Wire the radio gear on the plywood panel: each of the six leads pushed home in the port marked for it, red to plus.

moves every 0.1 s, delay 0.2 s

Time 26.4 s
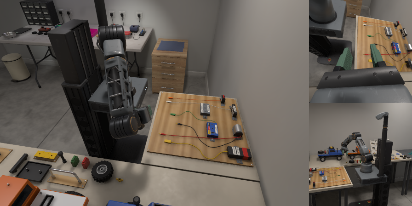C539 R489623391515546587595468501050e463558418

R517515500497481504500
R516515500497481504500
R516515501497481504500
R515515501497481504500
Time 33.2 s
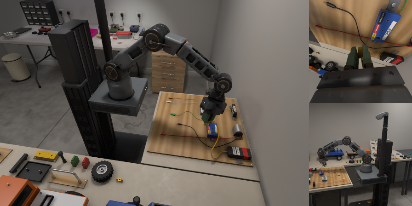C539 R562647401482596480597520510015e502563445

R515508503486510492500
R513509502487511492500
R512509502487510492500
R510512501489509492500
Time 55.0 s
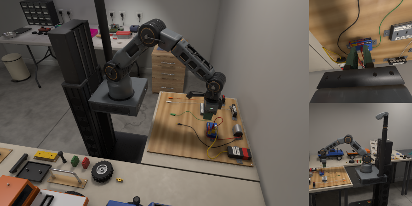C539 R560646410492600502520499598017e498559445

R478493507505502518500
R477496507505501518500
R477498508504501518500
R478501508504502518500
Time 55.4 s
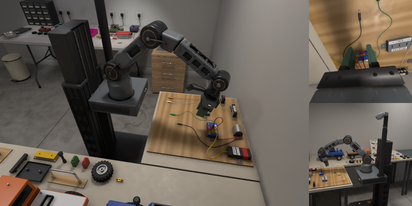C539 R551643413467594510523498597032e500561444

R478503507504502518500
R478506507505502519500
R479509507505501519500
R481511506505501518500
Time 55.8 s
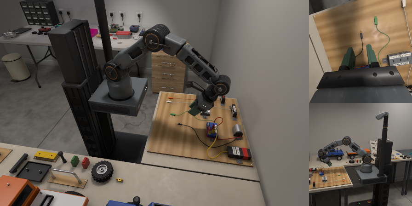C539 R541644416444581517526499596032e503565443

R483513506504502518500
R486515505504502518500
R489518504504501517500
R492519503504501515500
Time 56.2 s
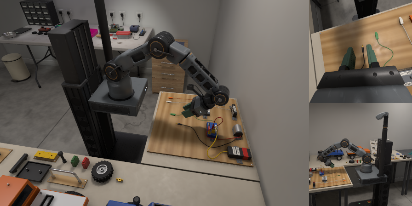C539 R534649418426563523529499596032e508573440

R493520502503501513500
R496517501502501508500
R498513500
R500507500
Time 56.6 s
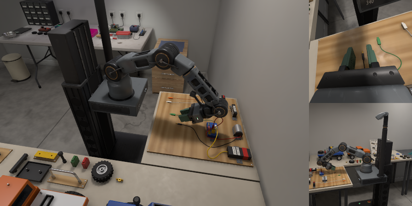C539 R532657419416547527530500595032e513584438

hold
hold
hold
R500504500500500500486
R500509500
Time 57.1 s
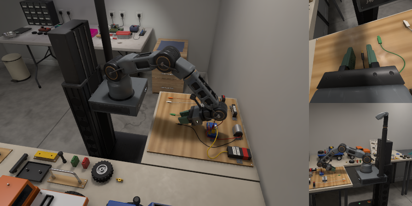C539 R532659419416547527530500595032e514585438

R500515500500499500500
R500518500
R500515500
R500510500
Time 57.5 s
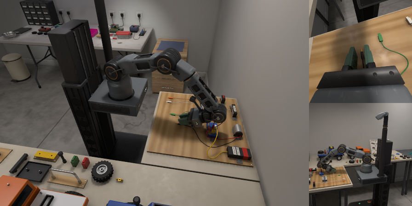C539 R532665419416547526530500596018e515589437

R500505500
R500503500
R500502500
hold
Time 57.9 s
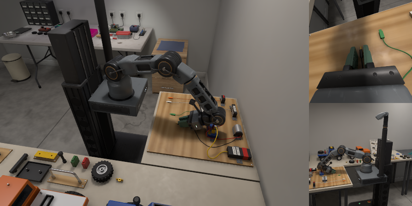C539 R532667419416547526530500596018e516591437

R500502500500500500482
hold
hold
hold
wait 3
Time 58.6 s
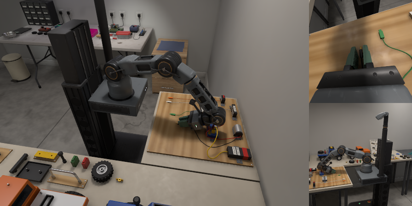C539 R532667419415546526530500595008e516591437

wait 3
R502496499499500499500
R504490498499500498500
R508483498498500493500
R511481498498499488500
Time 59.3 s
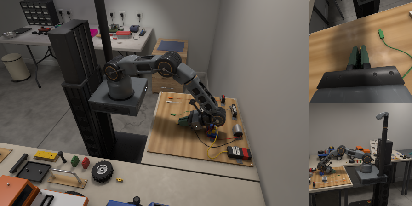C539 R532666419416547526530500595007e515590437

R513481498497499484500
R513483498496499482500
R514483498495499482500
R515484498495499482500
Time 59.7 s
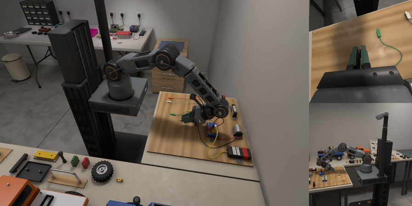C539 R538658418428565522528499596007e511579439

R516486498496499482500
R517487497496499482500
R518488497496499482500
R518489498496499481500
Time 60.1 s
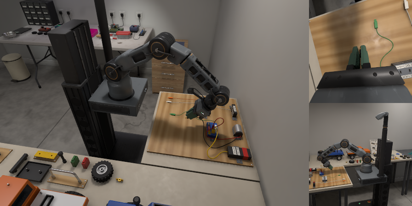C539 R544651417447583516526498596007e506568443

R518491498496499481500
R518492498496499482500
R519494498496499482500
R519495498495499482500
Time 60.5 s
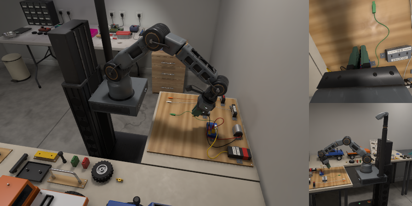C539 R551648416468594511524497597007e500561445

R518497498495499481500
R517499498496499482500
R516501497496499482500
R516503498496499482500
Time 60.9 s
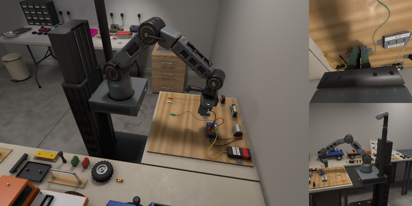C539 R559646415496600503522498598007e496556448

R515505498496499481500
R514507498496499481500
R512509499496499482500
R511511499495499482500
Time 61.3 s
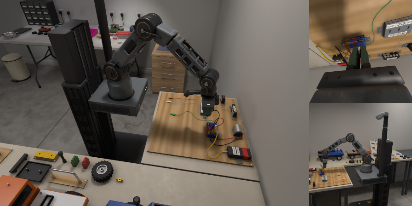C539 R565648414519598498520498598007e492553449

R509514499496499484500
R506516498497499488500
R503515499498500493500
R501512499499500497500
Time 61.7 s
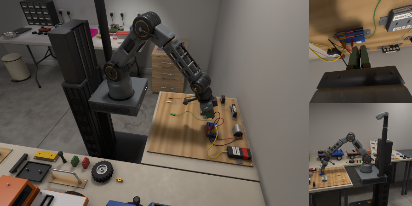C539 R569653414542590493518499598007e492553448

R500507500
R500503500
hold
hold
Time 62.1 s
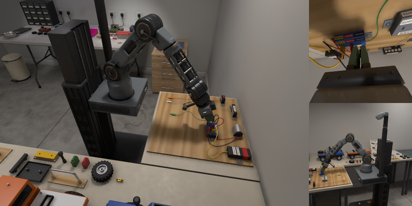C539 R570657414546588492518500598007e494555447

R500502500499500500500
R501505500499500499500
R501506501
R500505500
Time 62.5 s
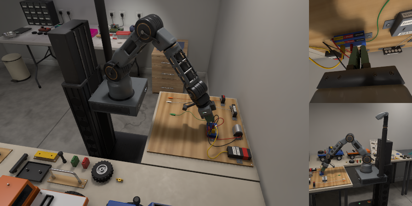C539 R570659414547588491518501598007e494555447

R499504500
R500505500
R500506500
R500508500
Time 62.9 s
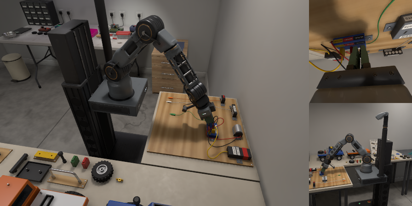C539 R570660414547588491518501598007e495556447

R500509500
R500511500
R500513500500500501500
R499515500
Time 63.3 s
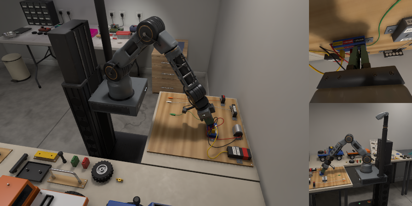C539 R570662414548587490518501598007e496557446

R499517500
R499517500
hold
hold
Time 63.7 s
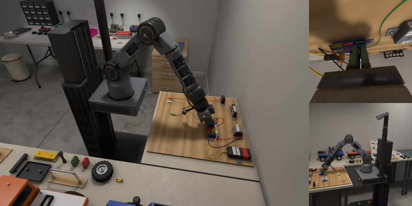C539 R570663414549587490518501598007e497558445

hold
R499511501
R499506500
R499503500
R499500500
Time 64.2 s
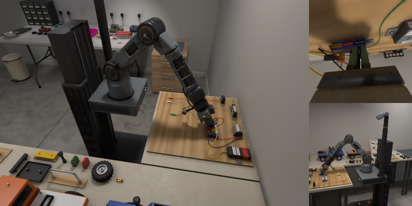C539 R570663414548587490518501598007e497558446

hold
hold
hold
hold
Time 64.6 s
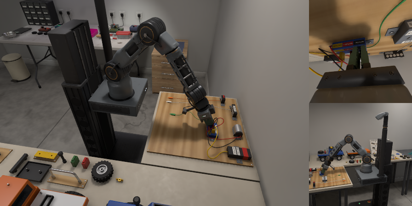C539 R570663414547588491518501598007e497558446

R499500500
R498500500
hold
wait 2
R499500500500500500510
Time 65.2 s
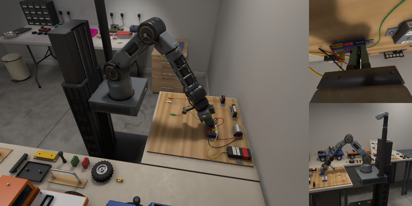C539 R570663414547588491518501598007e497557446

hold
hold
hold
hold
hold
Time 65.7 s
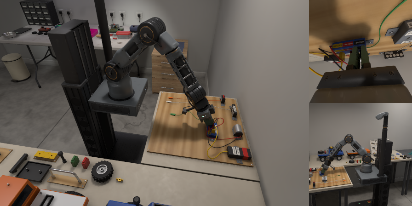C539 R570663414547588491518501598017e496557446

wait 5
R501500500
hold
hold
hold
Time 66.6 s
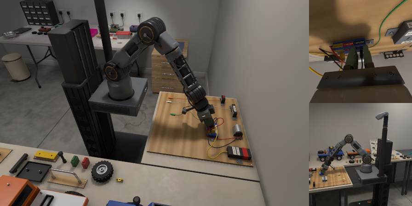C539 R570663414547588491518501598017e497557446

R498494501
R495487502500500501500
R490480505501500505500
R485477507503500511500
R482478508504501515500
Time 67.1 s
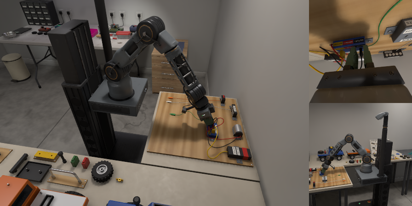C539 R569660414546588491518501598017e494554448

R481481508504501518500
R481485509504501519500
R480487510504501519517
R479489510504501519500
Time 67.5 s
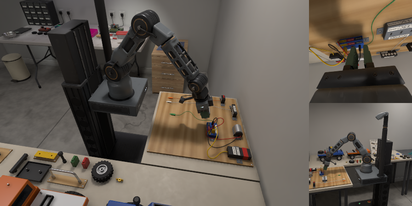C539 R561651418525597495519500598017e490551451

R478490511504500519500
R478492512504500519500
R477494513504501519500
R477496513504501519500
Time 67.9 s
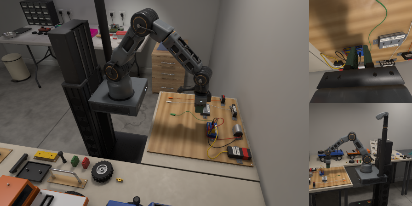C539 R552647422499600501520499598023e490550452

R477497513504500519500
R478498513504500519500
R478500512504501519500
R479503511505501519500
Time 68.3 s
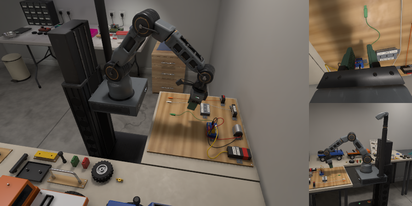C539 R543645428472596506521500598034e492552453

R480504511505501519500
R481506511504501519500
R482507511504501519500
R484509510504501519500
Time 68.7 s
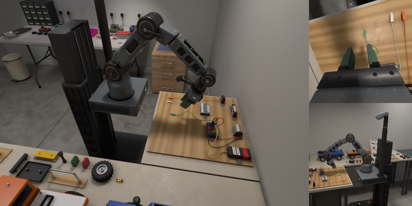C539 R533646433445582514523499597034e497556452

R486510508504501518500
R488512507504500518500
R490514506504500518500
R493516505503501516500
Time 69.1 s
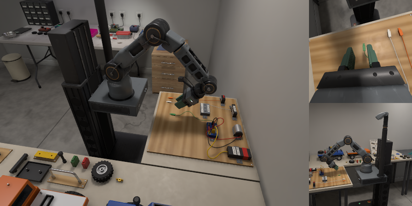C539 R528649436427566518524500597034e505563450

R495517504503501513500
R497516502502500508500
R498513501
R499507500500500501500
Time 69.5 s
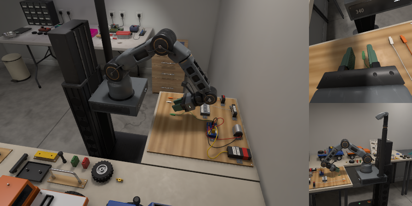C539 R525656438415548522525500597034e512573448

hold
hold
hold
R500504500500501499486
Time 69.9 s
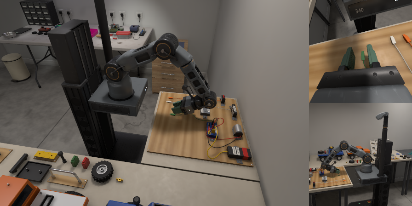C539 R525659438414547522525500597034e513575448

R500509500500502500500
R500515500500502500500
R501517500500502500500
R500515500
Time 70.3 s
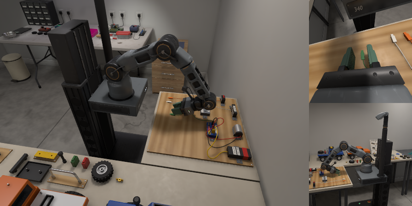C539 R525662438415547524527500596034e514577447

R500510500
R500505500
R500502500
R500501500
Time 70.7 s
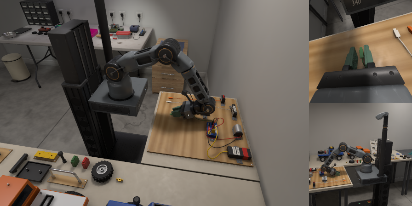C539 R525667439415547525528500596020e515580446

R500501500500500500480
hold
hold
hold
hold
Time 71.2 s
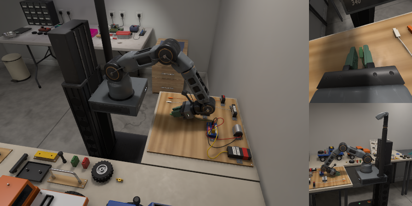C539 R525667439415547525528500596011e515581446

hold
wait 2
R502496499499500499500
R505490499498501499500
R509484501495504497500
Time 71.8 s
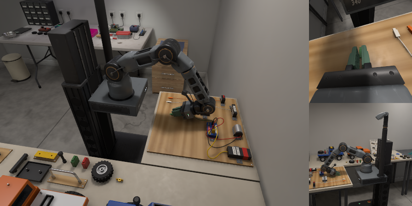C539 R525666438415547525528500596010e515580446

R511483502491507494500
R512484503488509492500
R512485503487511492500
R513487504487511492500
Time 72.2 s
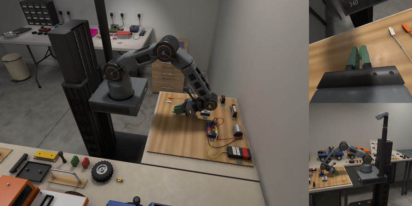C539 R529660439421556526537509593010e512574448

R513488504487511492500
R514488505487511491500
R515489505487511491500
R516489505487510492500
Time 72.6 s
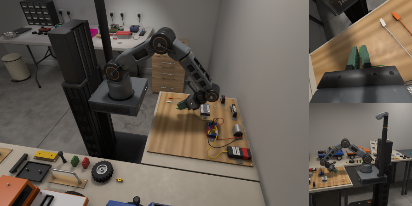C539 R534655440431568525551520584010e507566450

R517490505487510492500
R518491505486511491500
R517492505486511491500
R518493505487510491500
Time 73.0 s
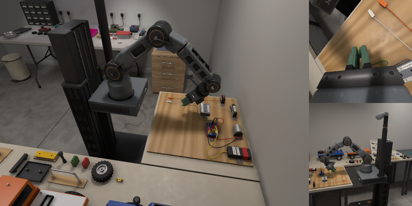C539 R541651443444580521565528571010e504561454

R518494506487510491500
R518495506487511492500
R518495506487511492500
R518497505487510491500
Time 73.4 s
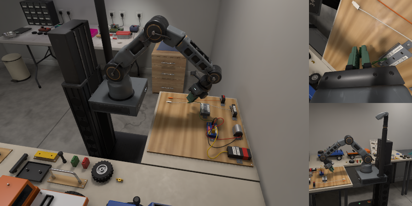C539 R548648445457590511579531553010e501557458

R518498505486510491500
R517499505486511491500
R517500504487511492500
R516501504487510492500
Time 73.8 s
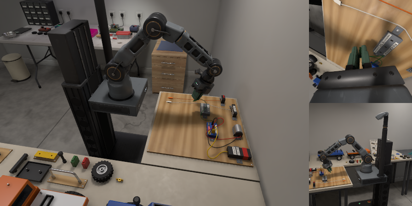C539 R556647447469595499589529534010e501556462

R516502504487510492500
R515504504486510491500
R515505503486511491500
R514506503487511491500
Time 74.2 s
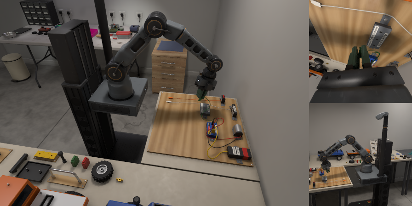C539 R563647449479596484596523515010e502556466

R513507502487510491500
R511509502487510491500
R509510501487510492500
R508512501488509493500
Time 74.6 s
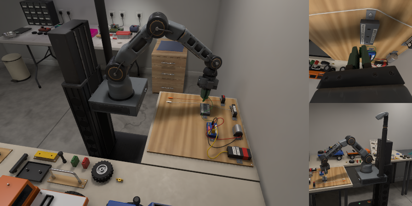C539 R569650450488594468599512496010e504559470

R507514501490508494500
R504514501494505496500
R502512500
R500507500
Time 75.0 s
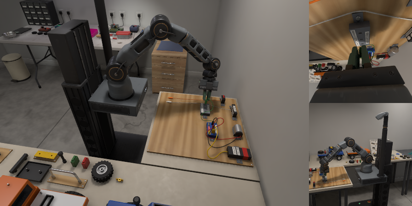C539 R572656450491588454598500482010e508563472

hold
hold
hold
R500502499
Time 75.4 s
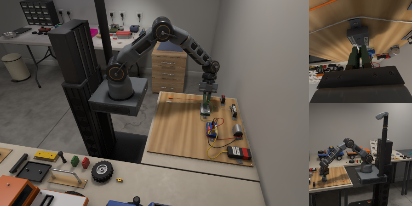C539 R572658450492588454598500482010e509563472

R500504499
R500505499
R500505500
R500505500
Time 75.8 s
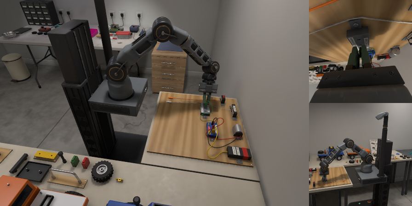C539 R572659450492588454598500482010e509564472

R500505500
R500505500
R500507500
R500508500
